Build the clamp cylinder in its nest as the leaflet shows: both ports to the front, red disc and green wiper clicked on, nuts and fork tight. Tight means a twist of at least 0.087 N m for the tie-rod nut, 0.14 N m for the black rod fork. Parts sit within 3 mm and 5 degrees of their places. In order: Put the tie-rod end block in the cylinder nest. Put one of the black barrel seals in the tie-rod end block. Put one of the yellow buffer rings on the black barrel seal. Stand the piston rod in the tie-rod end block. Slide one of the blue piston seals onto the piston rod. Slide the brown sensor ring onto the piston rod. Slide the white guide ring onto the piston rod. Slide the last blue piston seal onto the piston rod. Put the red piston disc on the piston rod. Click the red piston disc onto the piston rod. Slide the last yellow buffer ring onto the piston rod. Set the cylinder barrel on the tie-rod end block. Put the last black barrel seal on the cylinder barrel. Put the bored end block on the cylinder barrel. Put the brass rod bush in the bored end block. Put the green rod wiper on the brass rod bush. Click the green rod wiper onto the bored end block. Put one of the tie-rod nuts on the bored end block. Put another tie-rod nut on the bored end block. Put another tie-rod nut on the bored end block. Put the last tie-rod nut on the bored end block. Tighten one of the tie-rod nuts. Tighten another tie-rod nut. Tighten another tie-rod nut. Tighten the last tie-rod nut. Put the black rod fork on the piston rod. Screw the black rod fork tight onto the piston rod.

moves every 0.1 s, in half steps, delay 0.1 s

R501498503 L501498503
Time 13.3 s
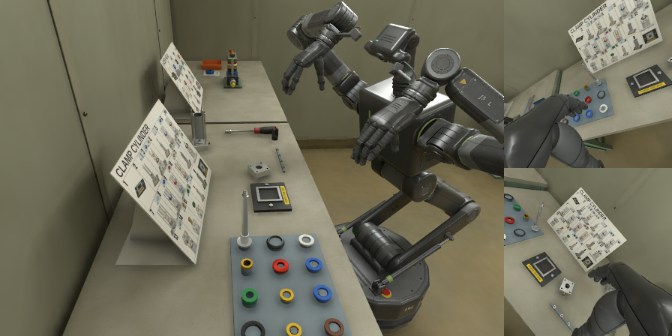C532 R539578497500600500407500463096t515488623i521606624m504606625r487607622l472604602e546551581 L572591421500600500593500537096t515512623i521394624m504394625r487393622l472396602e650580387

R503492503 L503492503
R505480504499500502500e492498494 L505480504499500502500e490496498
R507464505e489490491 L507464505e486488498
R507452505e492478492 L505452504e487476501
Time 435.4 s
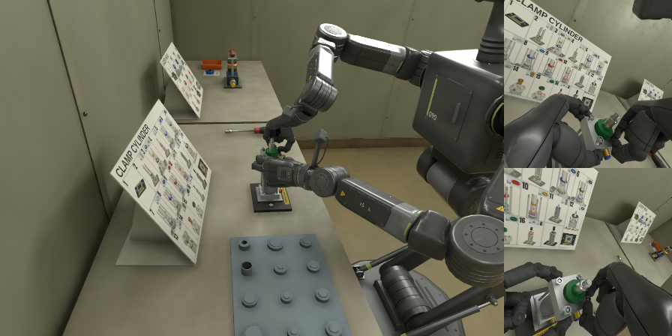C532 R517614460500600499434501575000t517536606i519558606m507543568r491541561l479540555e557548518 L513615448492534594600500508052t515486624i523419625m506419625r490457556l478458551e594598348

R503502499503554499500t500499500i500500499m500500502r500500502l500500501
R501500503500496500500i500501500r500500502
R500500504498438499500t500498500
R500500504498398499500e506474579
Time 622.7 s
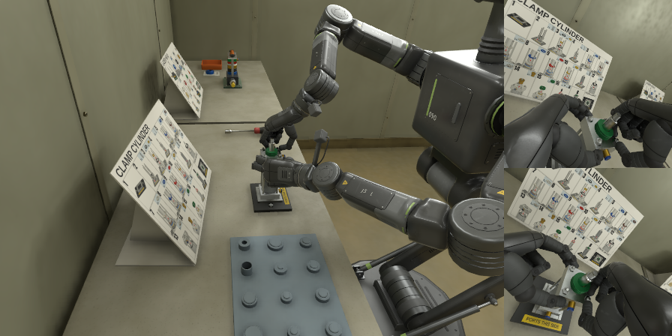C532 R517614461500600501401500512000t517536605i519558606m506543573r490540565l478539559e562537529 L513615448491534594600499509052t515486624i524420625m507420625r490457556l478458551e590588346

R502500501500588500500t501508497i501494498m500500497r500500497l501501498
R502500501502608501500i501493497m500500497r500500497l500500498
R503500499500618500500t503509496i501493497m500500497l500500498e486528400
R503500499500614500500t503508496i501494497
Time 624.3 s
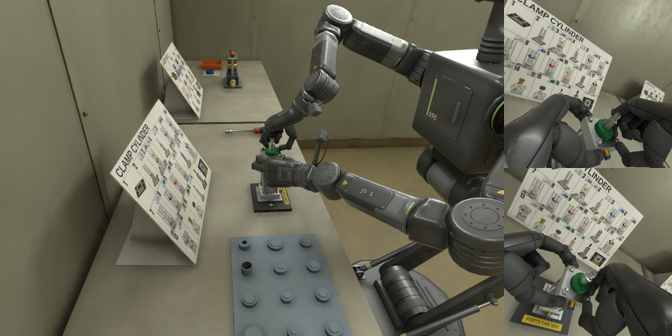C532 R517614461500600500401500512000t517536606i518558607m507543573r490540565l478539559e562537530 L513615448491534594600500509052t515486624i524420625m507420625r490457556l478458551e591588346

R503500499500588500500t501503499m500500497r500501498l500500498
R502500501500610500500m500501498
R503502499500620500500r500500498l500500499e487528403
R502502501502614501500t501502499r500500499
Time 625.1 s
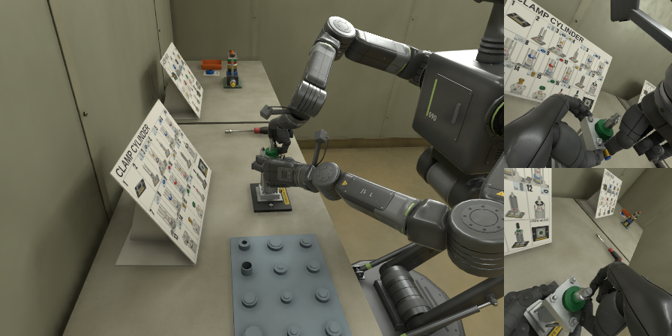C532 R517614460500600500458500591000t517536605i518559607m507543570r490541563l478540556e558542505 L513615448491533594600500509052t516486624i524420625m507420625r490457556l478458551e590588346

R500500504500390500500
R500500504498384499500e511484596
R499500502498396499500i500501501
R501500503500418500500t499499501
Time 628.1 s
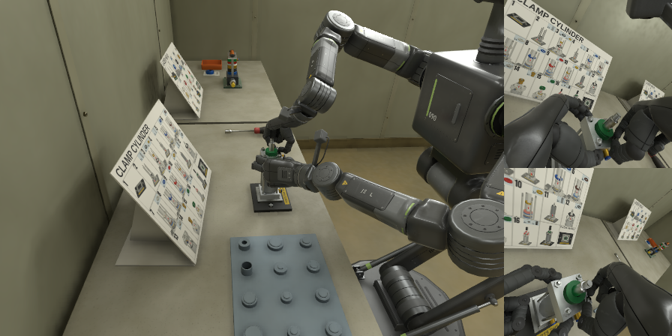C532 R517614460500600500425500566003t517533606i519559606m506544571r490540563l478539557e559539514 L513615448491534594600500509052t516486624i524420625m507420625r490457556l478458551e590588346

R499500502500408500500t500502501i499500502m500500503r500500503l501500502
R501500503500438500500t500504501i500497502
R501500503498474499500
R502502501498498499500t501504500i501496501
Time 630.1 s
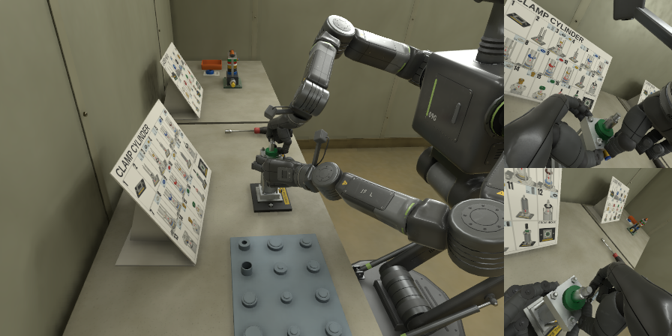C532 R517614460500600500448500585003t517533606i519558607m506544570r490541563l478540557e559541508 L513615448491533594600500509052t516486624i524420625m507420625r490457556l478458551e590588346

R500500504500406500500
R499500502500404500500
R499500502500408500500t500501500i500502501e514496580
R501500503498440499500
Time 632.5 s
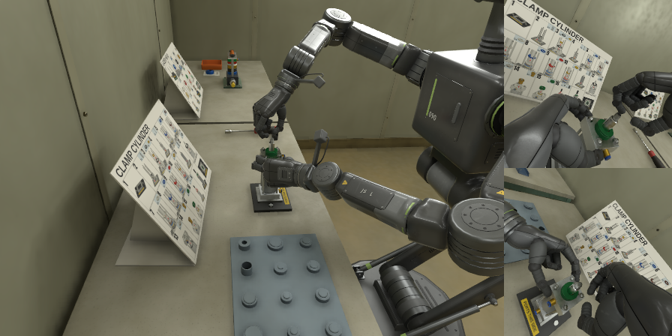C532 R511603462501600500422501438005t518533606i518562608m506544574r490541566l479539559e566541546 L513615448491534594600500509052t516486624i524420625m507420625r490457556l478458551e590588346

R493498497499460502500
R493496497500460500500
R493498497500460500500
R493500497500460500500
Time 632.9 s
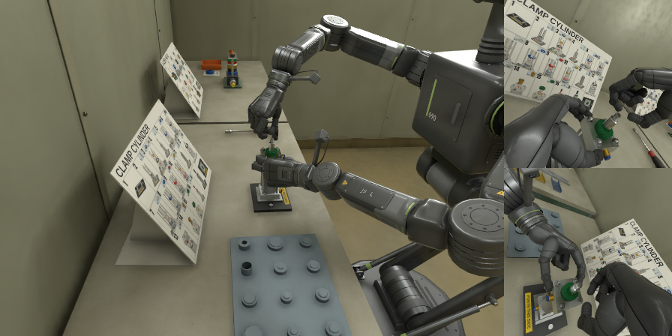C532 R509603461500600500442500418005t518533606i518562608m506544574r490541566l479539559e564546546 L513615448491534594600500509052t515486624i523420625m505420625r490457556l478458551e590588346

R493500495500462500500
R493502497498460499500
R493504497498460499500
R493512497500462500500
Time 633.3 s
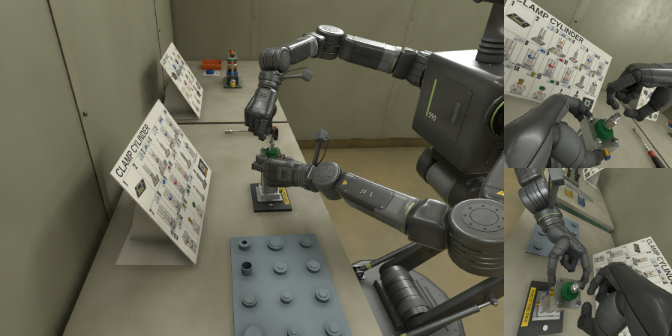C532 R507603460501600500466500406005t518533606i518562608m506544574r490541566l479539559e562553543 L513615448491534594600500509052t515486624i523420625m505420625r490457556l478458551e590588346

R494528498501470503500e489524476
R496544498499480502500
R500532500
R502512501500498500500
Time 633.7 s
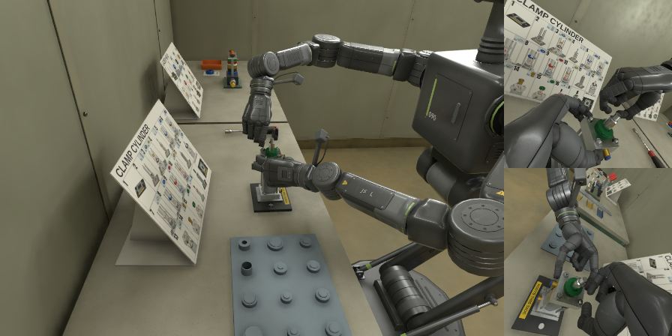C532 R505609459500600500487500401005t518533606i518562608m506544574r490541566l479539559e559559539 L513615448491534594600500509052t515486624i523420625m505420625r490457556l478458551e591588346

R502498501
hold
hold
R504506502500498500500
R504512500
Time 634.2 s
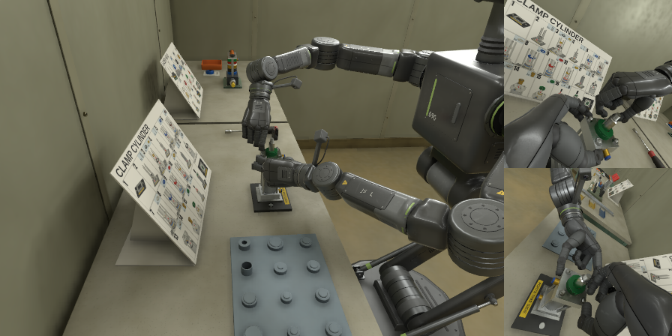C532 R505611459500600500488500401005t518533606i518562608m506544574r490541566l479539559e559560538 L513615448491534594600500509052t515486624i523420625m505420625r490457556l478458551e591588346

R504516500
R502514501 Lt503463490m500518496
hold
R501504503502500501500
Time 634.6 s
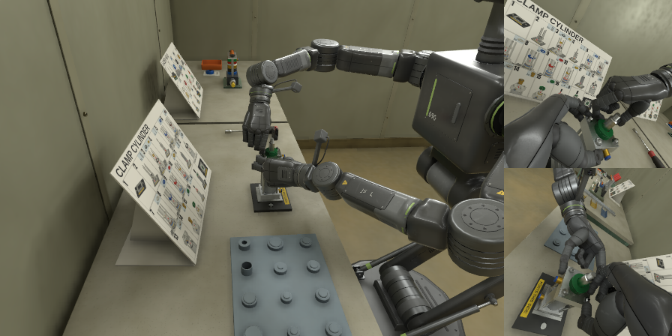C532 R506614459501600500489500401005t518533606i518562608m506544574r490541566l479539559e559562538 L513615448491534594600500509052t515486624i523420625m506420625r490457556l478458551e591588346

hold
hold
R503502503500498500500t500502501i500498501
R502502505500502500500t500504501i500496501
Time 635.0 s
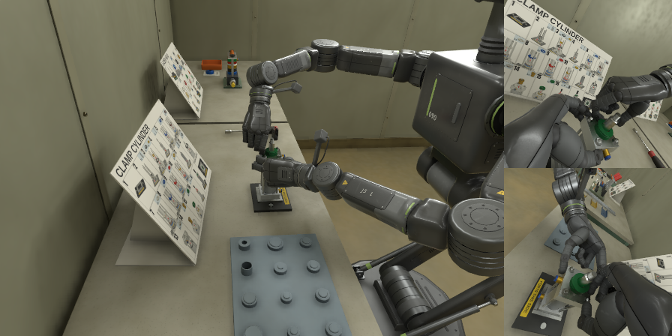C532 R506614459500600500489500401005t518533606i518561607m506544574r490541566l479539559e559562538 L513615448491534594600500509052t515486624i523420625m506420625r490457556l478458551e590588346

R502502505501526498500
R502502505503554499500t500502499i500499499e511462524
R503504503502570501500t500502498i500499499m500500498r500500498l500500499e516438524
R503502503500574500500t501503498i501498499m500500497l500500498
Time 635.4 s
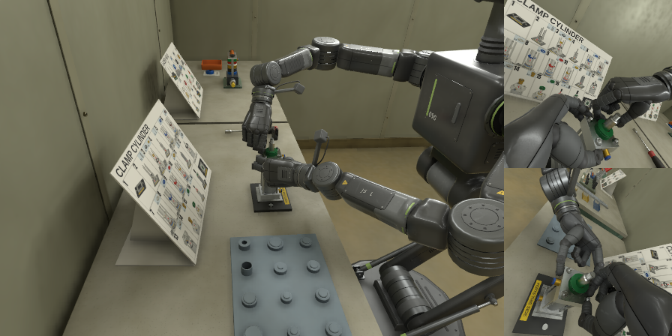C532 R506614459501600500473501404000t517535607i518558607m506544574r490541566l479539559e560559541 L513615448491534594600500509052t515486624i523420625m506420625r490457556l478458551e590588346

R503502503500574500500i500498500r500500497
R503502503500574500500m500500497l500500498
R506502502502572501500t501503499i500498500r500500498l500500498
R504502502502572501500t501504498i501497499m500500498r499501498e497480477
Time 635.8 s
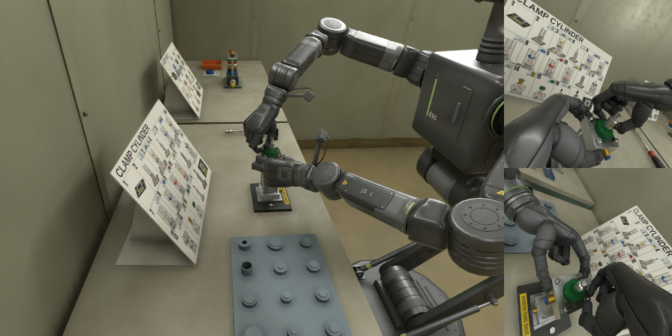C532 R506614459501600500429501429000t517536606i519557606m506544571r490541563l479539557e563546541 L513615448491534594600500509052t515486624i523420625m506419625r490457556l478458551e590588346

R503502503502560501500t500502499i500498499r500500499e491512485
R504502502500536500500t500499500i500499500m500500501r500500501l500500501
R502502501500500500500i500501500e500502500
R502500501500462500500t500498500i500502500e503504512
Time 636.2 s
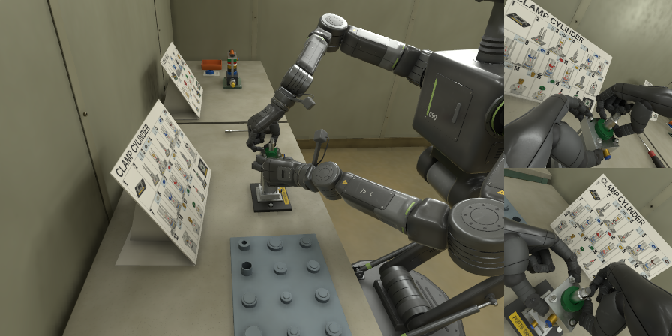C532 R506614460500600500407500462000t517536605i519557606m506544569r490541562l478540556e562544538 L513615448491533594600500509052t515486624i524420625m506420625r490457556l478458551e590588346

R502500501500436500500
R499500502500426500500
R499500502500426500500
R500500500500426500500e493576512
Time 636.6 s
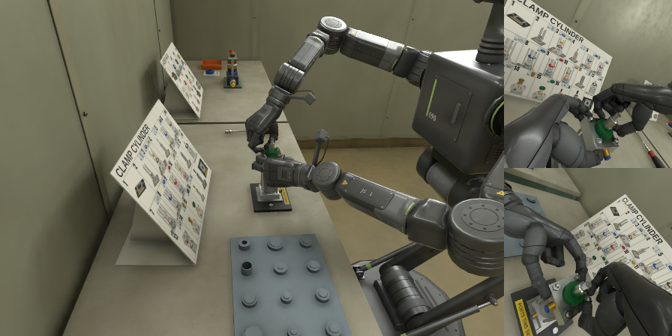C532 R506614459501600500427501432002t517534605i519559606m507544570r490541563l478540557e562547542 L513615448491534594600500509052t515486624i524420625m506419626r490457556l478458551e590588346

R503500499500426500500i499501501e486592496
R502500501498426499500
R503500499498430499500t500502501i499500502m500500504r500500503l501499503
R503500499498450499500t500500501i499501501
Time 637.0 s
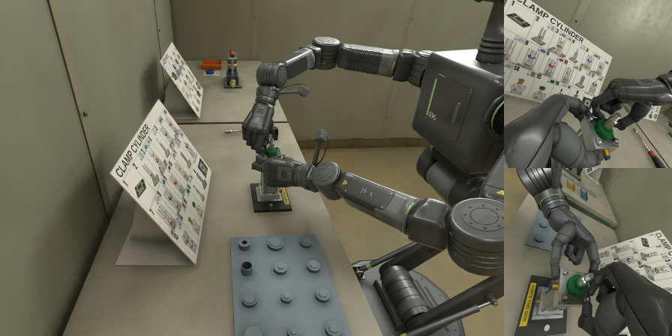C532 R505614459500600501469501405003t517534605i518559606m507544570r490541563l478540557e560562542 L513615448491534594600500509052t515486624i524420625m506420626r490457556l478458551e591588346

R504502500500482500500t501504499i501497500m500500501r500500501l500500501 Lt502463490m500518495
R504502502502522501500t501505498i501496499m500500497r500500497l500501498
R505502504503554499500t500503499i500498500
R503500503500572500500i500499500m500500497l501500498
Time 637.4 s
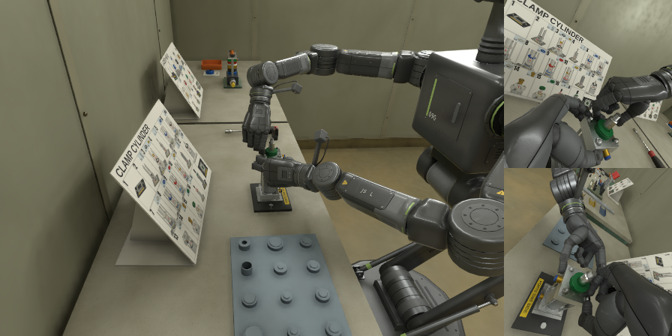C532 R505614459500600500484500401000t518536605i519558606m507544572r490541564l479539558e559565540 L513615448491534594600500509052t515486624i524420625m506420625r490457556l478458551e590588346

R503500503500578500500t501503499i500498500l500500498
R503502503500582500500t501504498i500497499m500500498r499501499
R506502502500584500500r499501498l500501498e501480498
R506502502500584500500t501505498i500496499m500500498e494514489
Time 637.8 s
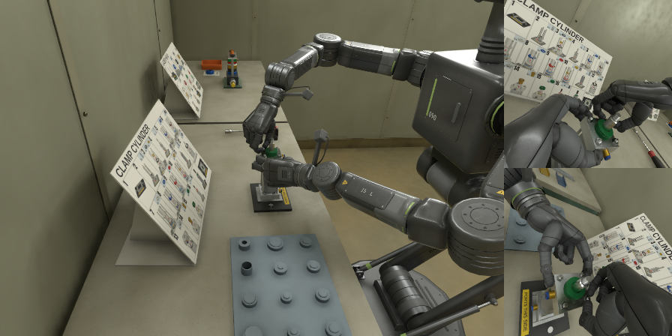C532 R506614459501600500437501423000t517536606i519558606m507544569r490541562l479539556e562557544 L513615448491534594600500509052t515486624i524420625m507420625r490457556l478458551e590588346

R504500502500576500500t501503499i500497499m500500499r500500499e490536483
R504500502502548501500t500501500i500499500m500500501r500500501l500499501
R502500501502510501500t500499500i500501500
R502502501502464501500t501498500i500502500e504500510
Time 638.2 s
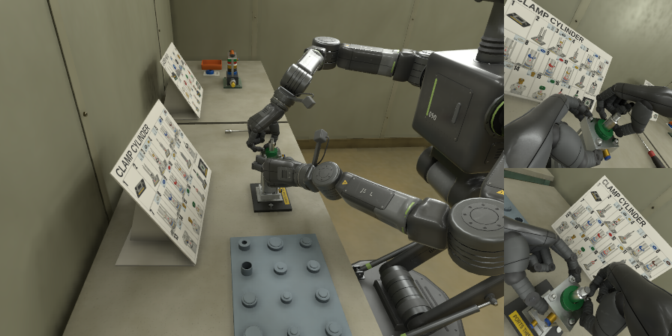C532 R506614460501600500408500461000t516536605i519558607m507544568r490541561l478540555e561561542 L513615448491534594600499509052t515486624i524420625m507420625r490457556l478458551e590588346

R500502500500432500500t501498500
R500500500500418500500
R500500500498414499500
R500500500498412499500
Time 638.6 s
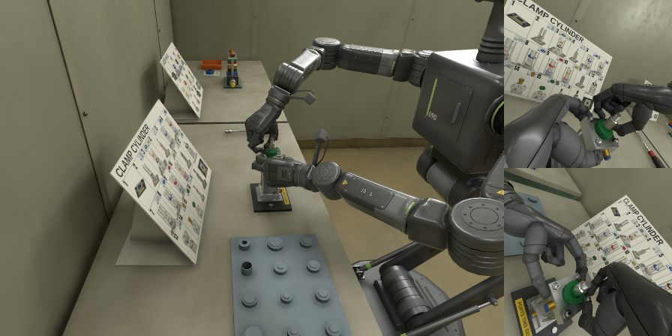C532 R506614459500600501428501430002t517535605i519559606m507544569r490541561l478539556e561562545 L513615448491534594600499509052t515486624i524420625m507420625r490457556l478458551e590588346

R503500499498416499500
R503500497500420500500t500500501i499502502m499500505r500499505l501500504
R503500497500442500500
Rt501503499i500499500m500500503r500499503l501500502
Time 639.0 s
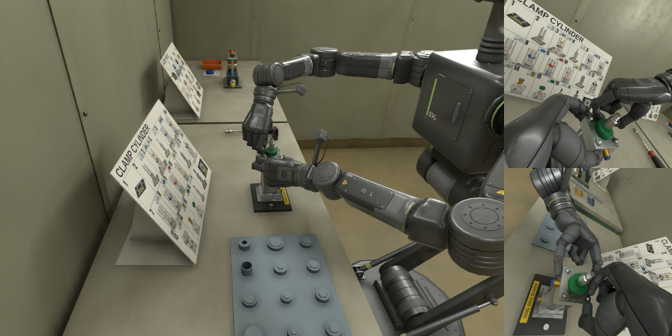C532 R505614459500600501478501403002t517534606i519559606m507543570r490541562l478539557e560569540 L513615448491534594600499509052t515486624i524420625m507420625r490457556l478458551e590588346

R504502502500510500500t501508497i501494498m500500498r500500498l500501498e503492508
R504502502500544500500t502512494i502490495m500500497l501500497e511480531
R503500503500568500500t501508496i501494497m500500497r500500497
R503500503500580500500t502509496i501494498m500500497r500500497l501501498
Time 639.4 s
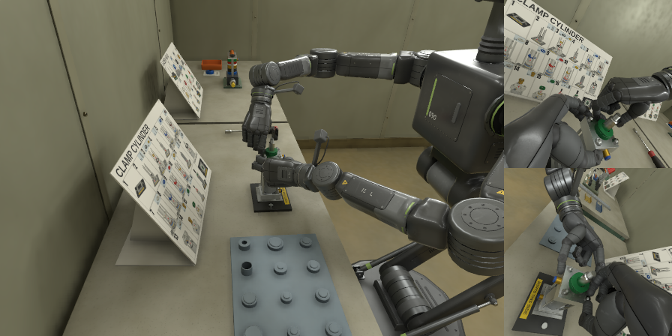C532 R506614459500600500476500403000t517536605i519558606m506543571r490540564l479540557e560568541 L513615448491534594600500509052t515486624i524420625m507420625r490457556l478458551e590588346

R503500503500582500500i501493498m500500497l500500498
R506500501500584500500t503510495i501492497m500500497r500500497l500500498e500484500
R506502501500586500500t503511495m500500497r500500497l500500498e496518490
R504500500500582500500t502508496i501494497r500500498e491542476
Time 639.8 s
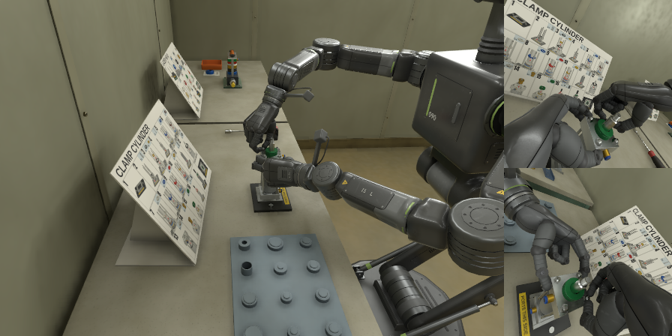C532 R506614460501600500429501430000t516537605i519557606m506543568r490540561l479540555e562562545 L513615448491534594600499509052t515486624i524420625m507420625r490457556l478458551e590588346

R504500500502556501500t501502499i500498499m500500501r500500501l500500501
R503500499502516501500t501499500i500500499
R503502499502466501500t501498500i500501500
R501500498500428500500i500502500e507502518
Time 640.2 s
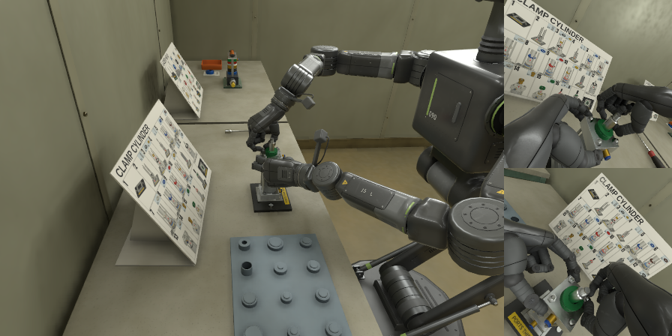C532 R506614460500600500408500461000t515537605i519558606m506543567r490540560l478540555e561567542 L513615448491534594600499509052t515486624i524420625m507420625r490457556l478458551e590588346

R500500500500410500500i500501500
R500500500500408500500
R500500500498412499500t500499501
R501500498498414499500i500501501
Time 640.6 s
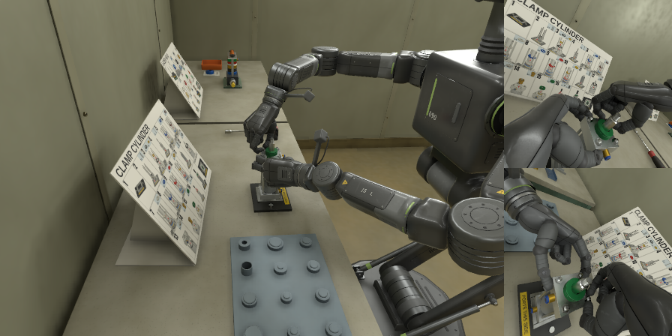C532 R506614459500600501441501419001t516535605i519559606m506543568r490540561l478540555e561569545 L513615448491534594600499509052t515486624i524420625m507420625r490457556l478458551e590588346

R503500499498424499500
R503500499498448499500t500499500
R503500499500478500500
hold
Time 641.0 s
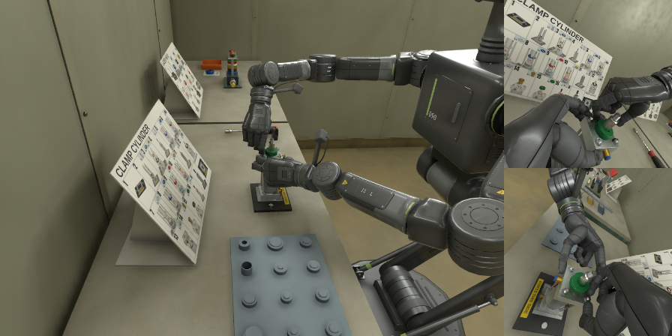C532 R505614459500600500487500401002t516534606i519559606m506543568r490540561l478540555e559573538 L513615448491534594600499509052t515486624i524420625m507420625r490457556l478458551e590588346

Lt503463489
hold
Rt502499501i500498502m500500507r500500505l501499504
R504500502500498500500
R504500502500500500500i500497502
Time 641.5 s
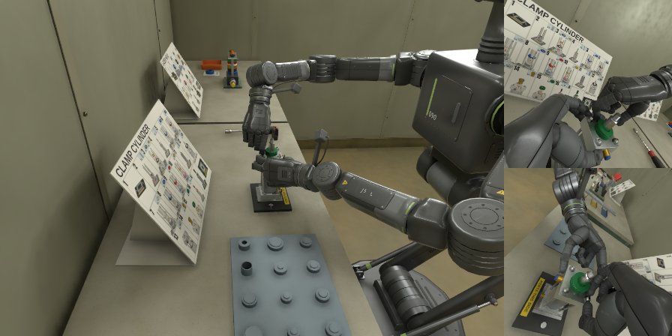C532 R506614459500600500490500401002t517533606i519559607m506543571r490540563l479539557e559573538 L513615448491534594600500509052t515486624i524420625m507420625r490457556l478458551e591588346

R503502503501506498500i500496501
R503502503503520499500i500496501
R502502505502544501500i500496500e509486530
R501504507502562501500t500506498i501496498m500500499r500500499
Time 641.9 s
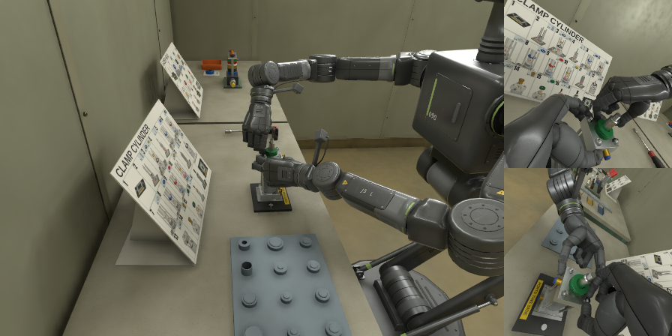C532 R506613458501600500481500402002t518533606i519555608m506543575r490540566l479539559e559573538 L513615448491533594600500510052t515486624i524420625m507419625r490457556l478458551e590588346

R501504507500570500500t501513494i502491494m500500497r500500497l500501498
R501504507500570500500t502518490i503486490l501500497
R501504507500572500500m500500497r500500497
R501504507502572501500i502484490m500500497r500500497l501500497
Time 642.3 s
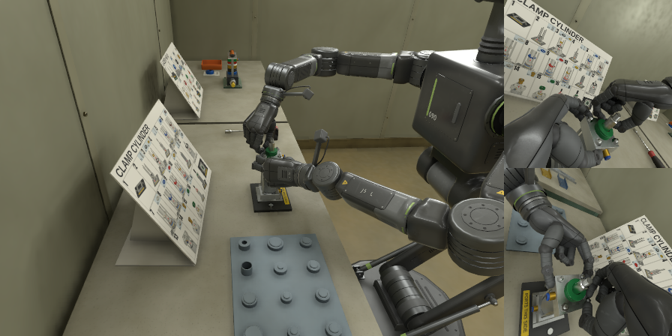C532 R506614459500600500439500421000t516534606i519556608m506543572r490540563l479539557e561569544 L513615448491534594600500510052t515486624i524420625m507419625r490457556l478458551e590588346

R504504506503572499500m500500497r500500497e497478492
R502502505500560500500t502510495i501491495m500500499r500500499l500500499
R503502503500534500500t501500500i500499500m500500502r500500502l500500501
Rt501499500i500501500r500500502
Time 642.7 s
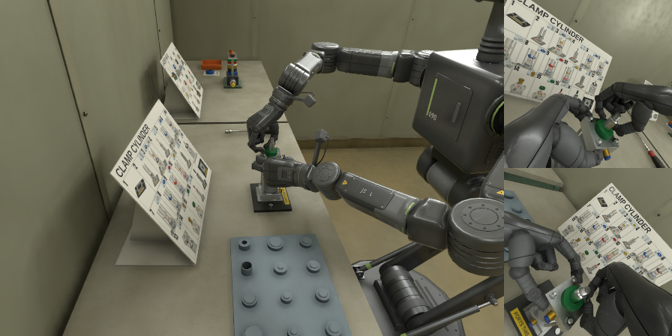C532 R506614459500600499411500454000t515535606i519556608m506543569r490540561l479539555e561565543 L513615448491533594600500509052t515486624i524420625m507419625r490457556l478458551e590588346

Rt501497500i501502500
R503502503503484499500t500496500i500503500l500500501
R502502501503452499500
R502502501500424500500t500500501i499503501
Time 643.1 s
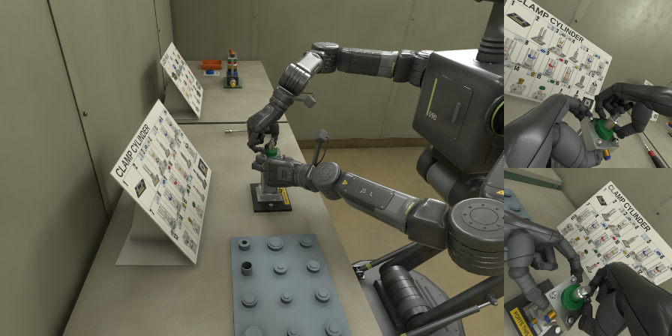C532 R506614459500600501414501449004t516532606i519558607m506543571r490540562l479539556e561565543 L513615448491534594600500509052t515486624i524420625m507419625r490457556l478458551e590588346

R502502501498414499500t500501500
R500502500498412499500
R501502498500410500500
R503502499500414500500t502502500i500500501m500500503r500500504l500500503
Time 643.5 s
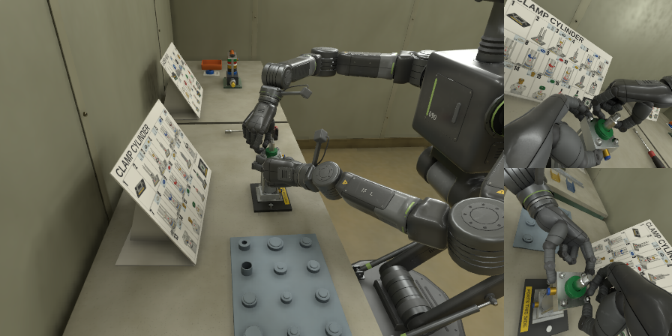C532 R505614459500600500457501410004t516532606i519559607m506543571r490540563l479539557e561568544 L513615448491534594600500510052t515486624i524420625m507419625r490457556l478458551e590588346

R503502499498438499500t502504500i500497501 Lt504463490
hold
R504502502500496500500t500504500i500496501
R505502504502510501500t500498500i500496501
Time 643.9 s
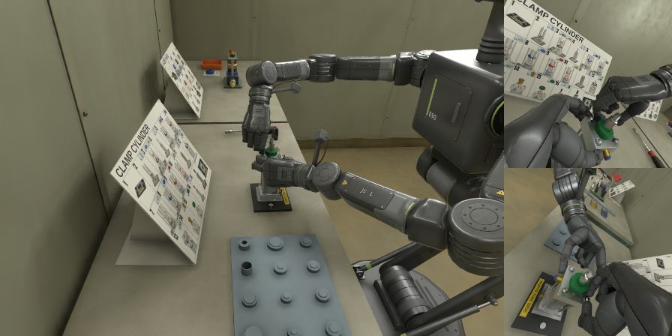C532 R505614459500600499490499401000t517535606i519557607m506543574r490540566l479539559e559572538 L513615448491534594600500509052t515486624i524420625m507420625r490457556l478458551e590588346

R503502503503532499500t500501499i500499499e508484523
R503504503503554499500t501503498i500497498m500500498r500501498l500500499
R502504505500568500500t501506498i501497498m500500497r500500497l500500498
R504502506500570500500i501496499l501500497
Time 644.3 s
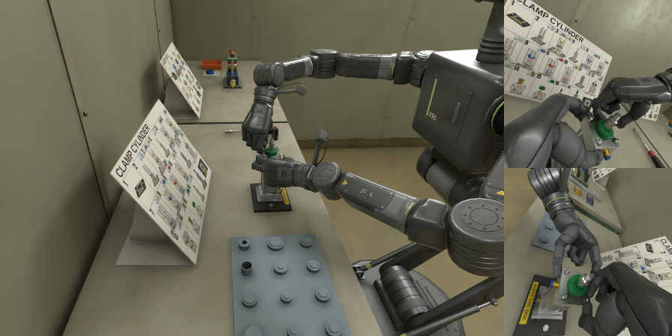C532 R506614459500600500465501406000t517535606i519556607m506543573r490540566l478539559e560570541 L513615448491534594600500509052t515486624i524420625m507419625r490457556l478458551e590588346

R505502504500570500500t502506498i501495498m500500497r500500497
R505502504500570500500l500501498
R503504503500572500500t503507497i501493497m500500497
R503502503502570501500t502505498i501494498m500500499r500501499
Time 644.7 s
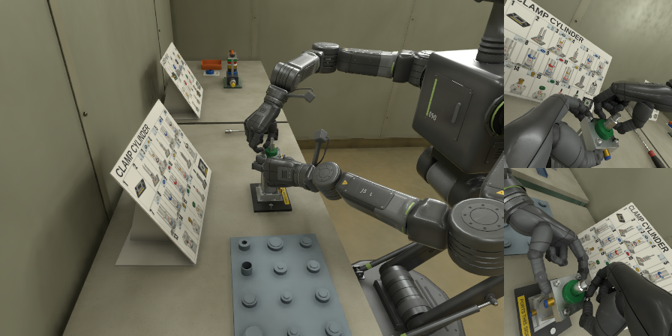C532 R506614459500600500425500434000t516535606i519557607m507543570r491540562l479540556e562565545 L513615448491534594600500509052t515486624i524420625m507420625r490457556l478458551e590588346

R504502502502546501500t500502499i500498499r499500500l501500500
R504502500500522500500t500499500i500501500m500500502r500500501
Rt500498501i500502500
R502502501500496500500t500497501i500503500m500500501l500499501
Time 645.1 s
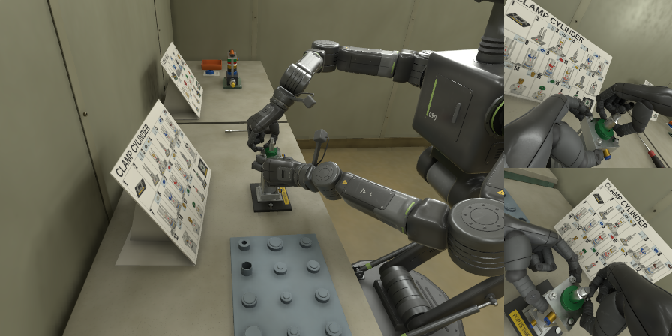C532 R506614460500600500410500456000t516535605i519557607m507543570r490540562l479540556e561563543 L513615448491534594600500509052t515486624i524420625m507420625r490457556l478458551e590588346

R502502501503468499500t500497501e503498508
R502502501503436499500
R500500500500416500500t500498500i499502501
R500500500498412499500
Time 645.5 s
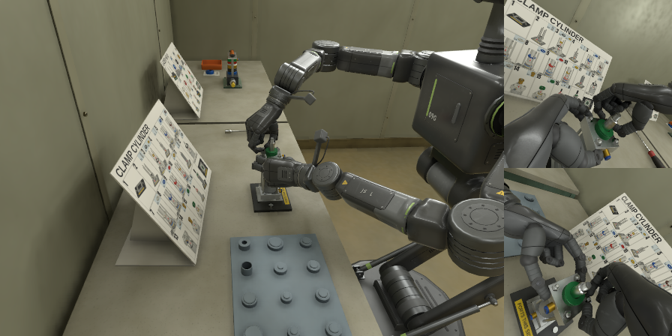C532 R506614459501600501426501432004t516533606i519559606m507543570r491540563l479539557e561564544 L513615448491534594600500509052t515486624i524420625m507420625r490457556l478458551e590588346

R500502500498412499500i499502502
R501502498500410500500t500501500i500502502
R503502499498424499500
R505502498498458499500
